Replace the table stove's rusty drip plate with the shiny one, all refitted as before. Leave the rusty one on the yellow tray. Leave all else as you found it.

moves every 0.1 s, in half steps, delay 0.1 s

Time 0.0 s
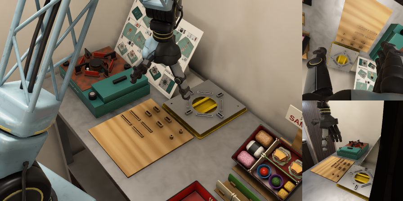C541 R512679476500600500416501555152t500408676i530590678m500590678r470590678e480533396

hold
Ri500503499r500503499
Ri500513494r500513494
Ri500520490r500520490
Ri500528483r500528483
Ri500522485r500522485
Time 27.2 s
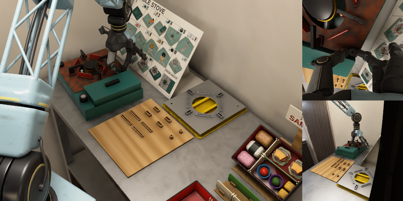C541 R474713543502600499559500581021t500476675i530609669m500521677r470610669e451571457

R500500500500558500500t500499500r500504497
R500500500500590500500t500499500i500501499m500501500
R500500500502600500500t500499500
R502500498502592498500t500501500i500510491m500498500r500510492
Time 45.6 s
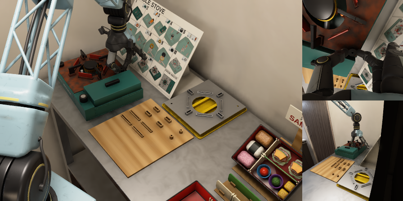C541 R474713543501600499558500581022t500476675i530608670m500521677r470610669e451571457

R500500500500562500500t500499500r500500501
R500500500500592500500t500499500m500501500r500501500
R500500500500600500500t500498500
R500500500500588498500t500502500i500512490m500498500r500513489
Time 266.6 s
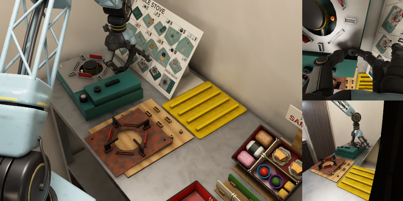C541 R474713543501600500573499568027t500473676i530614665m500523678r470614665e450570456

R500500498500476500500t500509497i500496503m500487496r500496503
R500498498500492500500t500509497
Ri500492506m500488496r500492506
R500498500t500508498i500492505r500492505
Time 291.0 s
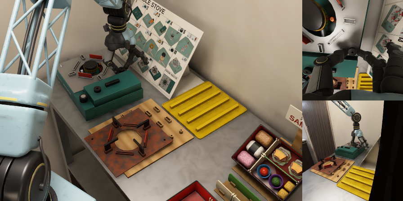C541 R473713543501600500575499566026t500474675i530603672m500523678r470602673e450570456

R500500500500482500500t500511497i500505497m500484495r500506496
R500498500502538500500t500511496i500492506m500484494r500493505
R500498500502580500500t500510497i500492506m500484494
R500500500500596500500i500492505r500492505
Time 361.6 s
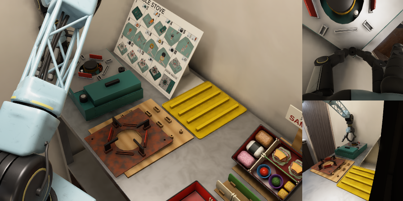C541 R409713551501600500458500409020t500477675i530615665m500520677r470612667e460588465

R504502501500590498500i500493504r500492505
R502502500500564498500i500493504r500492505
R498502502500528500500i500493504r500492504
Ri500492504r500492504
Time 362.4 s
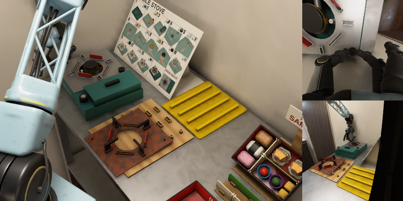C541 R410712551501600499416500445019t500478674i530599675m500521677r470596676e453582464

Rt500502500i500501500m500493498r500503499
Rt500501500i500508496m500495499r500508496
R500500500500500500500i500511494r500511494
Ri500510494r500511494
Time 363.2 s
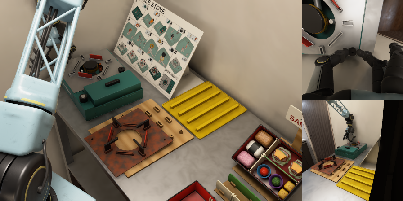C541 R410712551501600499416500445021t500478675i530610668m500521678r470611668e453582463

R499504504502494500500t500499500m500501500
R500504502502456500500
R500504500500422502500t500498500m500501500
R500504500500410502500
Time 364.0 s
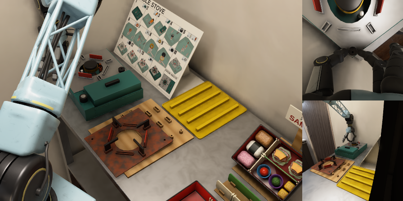C541 R410713552501600500483500402026t500475675i530620661m500523678r470619662e461588465

R500500500500554500500t500512497i500495504m500482494r500493505
R500498500500582500500t500510497i500494505r500492506
R500498500500590500500t500510497i500495504m500483494r500492506
R500500500500590500500t500509497i500496503m500485495r500493505
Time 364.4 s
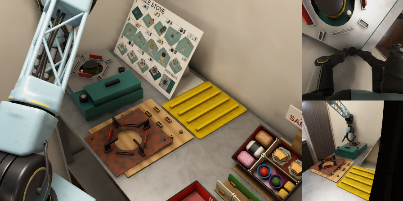C541 R410713552500600500443500418020t500477675i530614666m500521677r470613666e458586464

R500500500500568500500t500504499i500499500m500493498r500498501
R500502502500536500500t500499500i500503498m500499500r500504497
R500504502500488500500m500500499
R500502500500440500500t500499500
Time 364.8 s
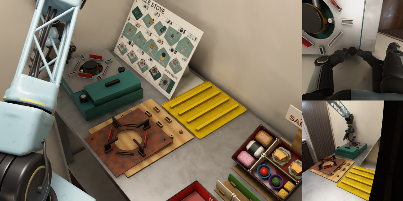C541 R410712552500600500416500446023t500476675i530610669m500522678r470612667e453582463

R502502498500414500500t500499500m500500499
R500502500500408500500t500498500m500501500
R500502500500412500500t500499500i500512490m500500501r500510491e538528505
R500500500500438500500t500505499i500509492m500493498r500507494
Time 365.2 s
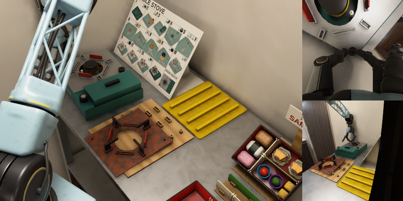C541 R410713552501600500463500407026t500475675i530614666m500524677r470615665e458586464

R502500498500474500500t500510498i500503497m500486496r500498501
R500498500500524500500t500511497i500494505m500484494r500493506
R500498500500568500500t500511496i500492506m500484494r500492506
R500498500500588500500i500492506m500484494r500492505
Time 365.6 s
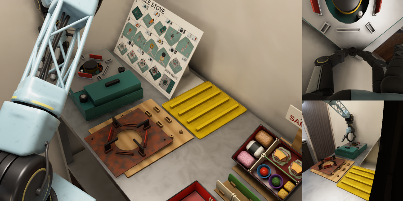C541 R410713552501600500467500406021t500477675i530618663m500522677r470615664e461588465

R500500500500592500500t500510497i500492506r500492505
R500500500500582500500i500492505m500484495r500492505
R500502500500548500500i500492505m500484495r500492505
R500504500500516500500i500497502r500492505
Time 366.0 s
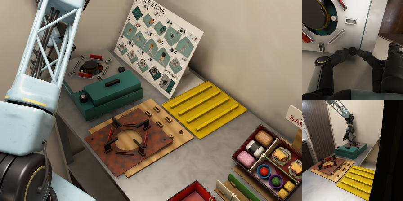C541 R410712552500600500418500442021t500477675i530607671m500521677r470606670e454583464

R502504498t500508497i500496502m500488496r500492504
Rt500507498i500498501m500489497r500495502
R500500500500500500500t500503499i500501499m500495499r500502499
Rr500508496
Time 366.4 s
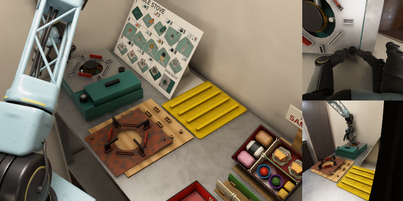C541 R410712552500600500417500445021t500477675i530603673m500521677r470597675e453583464

Ri500505497r500510495
Ri500505497r500509495
R500500500500500500500i500505497r500506496
Ri500504497r500504497
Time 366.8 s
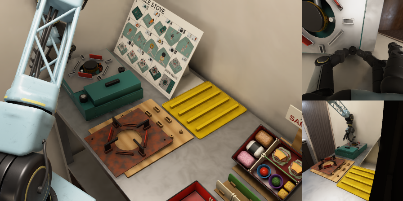C541 R410712552500600500416500445021t500477675i530609669m500522677r470609669e453583464

hold
hold
R500504498500504500500
R502506498t500501500m500498500
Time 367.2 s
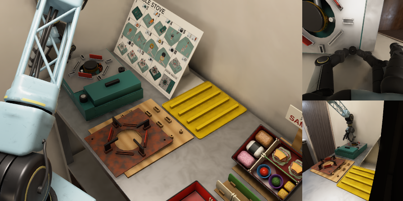C541 R410712552500600500416500446021t500477675i530611667m500522677r470611667e453583464

R502504498500470500500t500499500i500499501m500501500
R502504498500430500500
R502506498500410500500t500499500m500501500r500499500
R500504500500408500500t500499500
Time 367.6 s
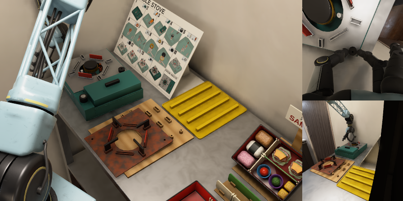C541 R410713552500600500438500422024t500476675i530611668m500523678r470611667e456584464

R500500500500418500500t500502499i500513489m500497499r500513490
R500498500500448500500t500506498i500509493m500490497r500509494
R500500498500488500500t500511497i500499501m500484495r500499501
R500500500500538500500i500492506m500483494
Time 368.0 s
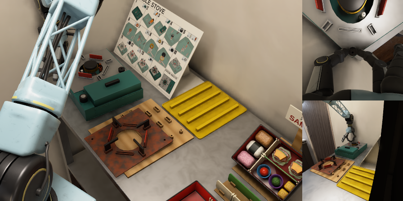C541 R410713552501600500482500402023t500476675i530619661m500522677r470619661e461588465

R500500500500576500500r500492506
R500500500500590500500t500511496i500492505r500492505
R500500500500592500500i500492505r500492505
R502500500500576498500t500506498i500497502m500491497r500497502
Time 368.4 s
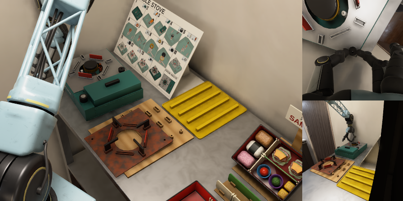C541 R410713552500600500433500425020t500477675i530609669m500521677r470609668e457585464

R502502500500546498500t500501500i500504498m500499500r500504497
R502504498498504500500t500499500m500499500r500506496
R503504496498454500500m500501500
R503504496500420500500t500499500i500501499r500502499
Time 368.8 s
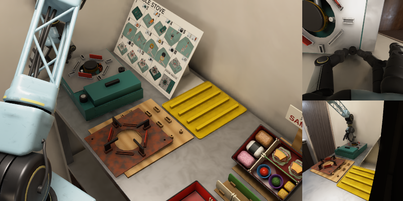C541 R410712552501600500419500441023t500476675i530611668m500523677r470611667e452582464

R502502498500408502500t500499500m500500499
R500500500500406502500t500499500i500507495m500501500r500506496
R500500500500428500500t500504499i500511491m500495499r500511492e530522504
R500500500500462500500t500508498i500503497m500488497r500503498
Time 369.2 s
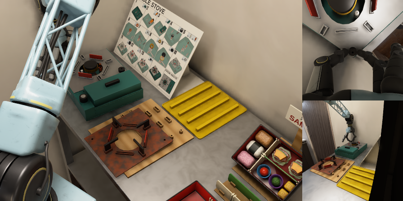C541 R410713552501600500478500403025t500475675i530619662m500524677r470617663e461588465

R500500500500508500500t500511497i500497502m500483495r500492505
R500500500500556500500i500495504r500492506
R498500500500584500500t500511497i500497502r500492505
R500500500500592500500i500498501m500484495r500492505
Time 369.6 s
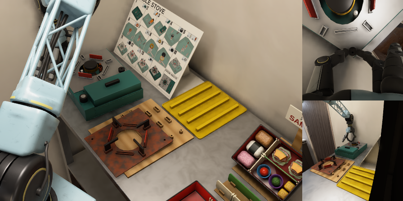C541 R410713552501600499456500410020t500477675i530611668m500521677r470612666e460587465

R502500500500590498500t500511496i500498501m500485495r500492505
R500502500500560498500i500496503r500492505
R498504502500524500500i500494504r500492504
R500504502i500495503r500491504
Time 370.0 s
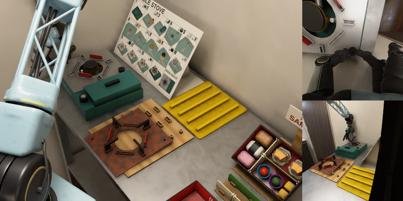C541 R410712551501600500417501444020t500478675i530608670m500521678r470603672e453583464

Rt500510497i500500499m500483494r500493503
R500500500500500500500i500500499
Ri500497501
Rt500508497i500493503m500485494
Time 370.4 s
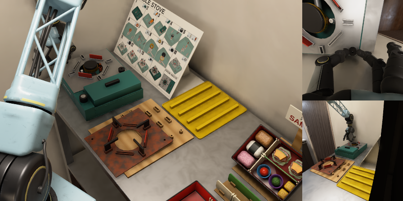C541 R410712551501600499416500445020t500478675i530605672m500521678r470595676e453582463

Rt500504499m500491497r500503499
R500500500500500500500t500502499i500502499m500494498r500508496
Ri500508496r500511495
Rt500503499i500510495r500511494
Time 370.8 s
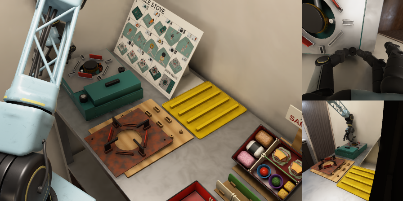C541 R410712551501600499416501445021t500477675i530601673m500521678r470600674e453582463

Ri500507496r500508495
Ri500505497r500505497
R500500500r500504498
hold
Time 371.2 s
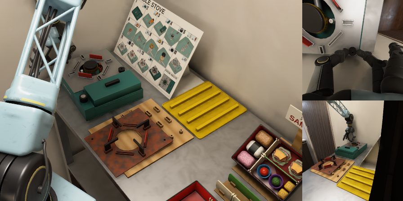C541 R410712551501600499416501445021t500477675i530610668m500521678r470611668e453582463

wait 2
R500504502500506500500t500502500i500501499m500496499
R500506502500504500500t500501500i500501500m500499500
R500506502500468500500t500499500i500499500m500501500
R500506502500430502500
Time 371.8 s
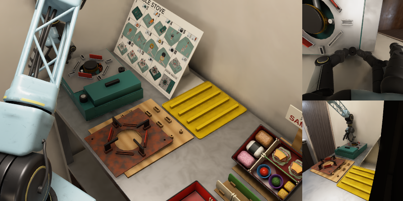C541 R410712551501600500415501447022t500477675i530612667m500522678r470612667e452582464

R500504500500412502500t500499500m500501500
R500502498500408500500t500499500i500499500
R500500498500418500500t500502500i500519485m500496499r500512490
R500500500500448502500t500506498i500517487m500490497r500507494
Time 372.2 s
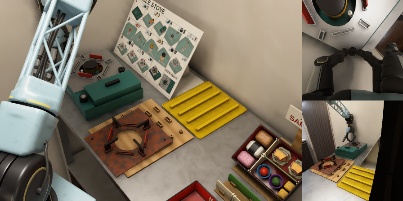C541 R410713551501600499460500408025t500475676i530604673m500524678r470612667e459586464

R500500500500488502500t500511496i500511492m500484494r500498501
R500500500500538500500t500511496i500499500m500483494r500492506
R500500500500574498500i500496503r500492506
R500500500500590498500i500497502r500492505
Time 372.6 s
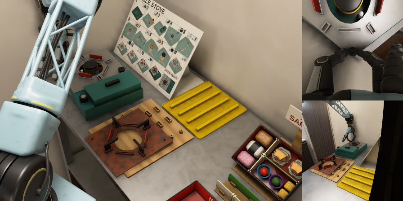C541 R410713552501600499462500407021t500477675i530611668m500521677r470613666e458586464

R500500500500592500500t500510497i500499500r500492505
R500500500500576500500t500505498m500491497r500497502
R502502500500546500500t500501500i500503498m500499500r500504498
R502504498500504500500t500499500m500501500
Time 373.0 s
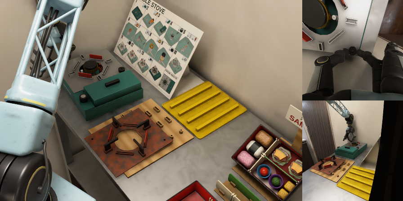C541 R410712552500600500419500441021t500477675i530605672m500521677r470606671e453583464

R502504498500454500500r500504497
R502504498500418500500t500499500
R502504498500406500500t500499500m500501500
R500502498500408500500t500498501i500506496m500501501r500508494
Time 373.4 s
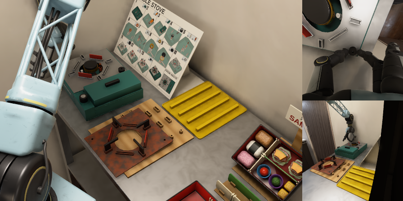C541 R410713552501600500443500418024t500476675i530607671m500523677r470611667e457585464

R500498500500430500500t500503500i500516487m500495499r500512491e530522504
R500498500500462500500t500507498i500512491m500488496r500504498
R500500500500508500500t500511496i500504497m500483494r500494505
R500500500500556500500i500496503r500492506
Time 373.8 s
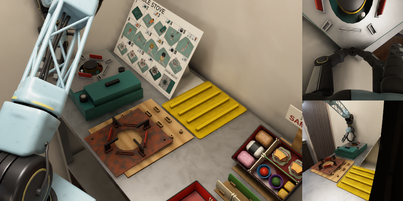C541 R410713552501600500482500402024t500476675i530616664m500523678r470620661e461588465

R500500500500584500500t500510497i500493505m500484495r500492506
R500500500500592500500i500493505r500492505
R500500500500588500500i500495504m500485495r500492505
R500500500500560500500i500495503r500493504
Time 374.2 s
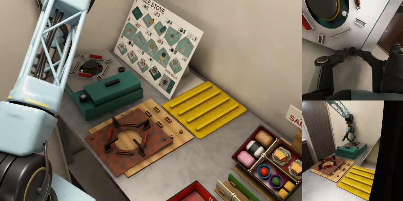C541 R410713551501600500434500425020t500478675i530611668m500521677r470610668e456584464

R500502502500524500500i500497502r500493504
R500504502r500493503
hold
R500500500500500500500i500504497m500484494r500495502
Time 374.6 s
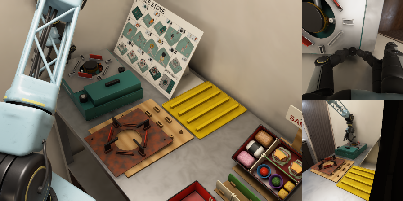C541 R410712551501600500417500445020t500478675i530604673m500521677r470599674e453582463

Rr500496502
Rt500506498i500504497m500488496r500498501
Rt500502500i500507495m500495499r500503499
R500500500500500500500i500511493r500509495
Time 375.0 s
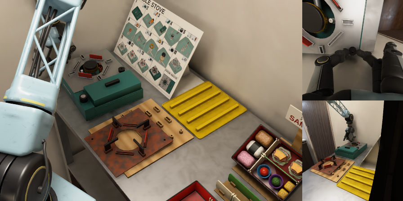C541 R410712551501600500416500445020t500478675i530603674m500521677r470596676e453582463

Ri500512492r500511494
Rt500504499i500511492m500493498r500510494
Ri500507494r500508496
Ri500505496r500505497
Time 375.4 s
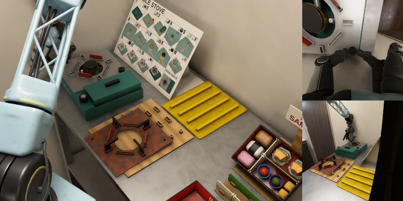C541 R410712551501600500416500445021t500477675i530612667m500521678r470606670e453582463

R500502500500502500500t500502499i500503498m500496499r500501500
R500506500500506500500t500501500i500501499m500499500r500496502
R502506502500490500500t500499500m500501500
R502506502500452500500t500499500i500499501
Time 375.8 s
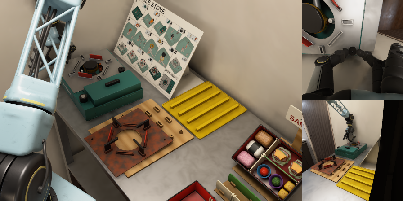C541 R410712551501600500415500447021t500477675i530613666m500522678r470610669e452582463

R500506500500422500500t500498500i500499501m500501500
R500504498500410500500t500498500
R500500498500408502500i500503498r500507495
R500498500500428502500t500504499i500511491m500494498r500516488
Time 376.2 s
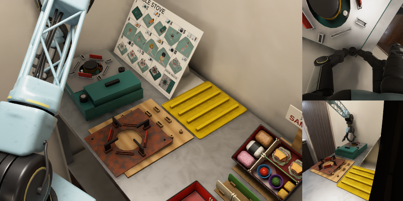C541 R410713551501600500458500409026t500475676i530612667m500524678r470607670e459587464

R502500500500462500500t500509498i500507494m500487496r500509495
R500500500500508500500t500512497i500500499m500482494r500497503
R500500500500556500500i500494505r500492506
R500500500500584500500t500511496i500494504
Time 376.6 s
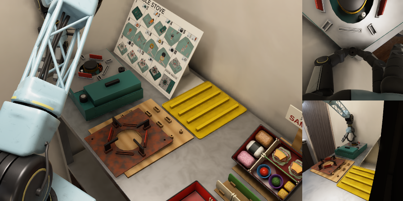C541 R410713552501600500477500403022t500476675i530616664m500522677r470618663e461588465

R498500500500592498500i500497502m500483494r500499501
R500500500500590498500t500508497m500486495r500503498
R500500500500566500500t500504499i500501500m500494498r500502499
R500502500500532500500t500501500i500502499m500499500
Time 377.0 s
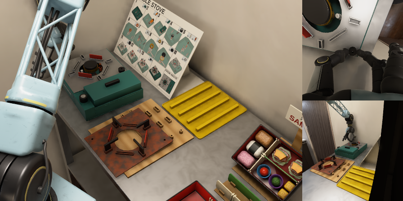C541 R410713551501600500423501436021t500477675i530610669m500522677r470607671e453583464

R502504500500482500500t500500499m500501500
R502502498500436500500t500499500
R502502498500412500500t500499500
R500502500500406502500t500498500m500501499
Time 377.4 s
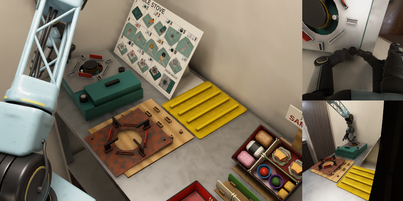C541 R410713551501600500428501430025t500476675i530612668m500524678r470608671e454583464

R500500500500414502500t500500501i500513489m500501500r500515488
R500500500500442500500t500501500m500498500r500517487
Rt500506499i500508494m500490498r500511491
R498500500500528500500t500510497i500495504m500484495r500497502e496498499
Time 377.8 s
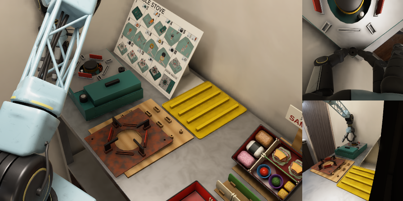C541 R410713552501600500480500402026t500475676i530620661m500524678r470618663e460587464

R500500500500570500500t500511496m500484494r500492506
R500500500500588500500t500511496i500490508m500483494r500492506
R500500500500592500500i500494504r500492506
R502498500500580498500r500492505
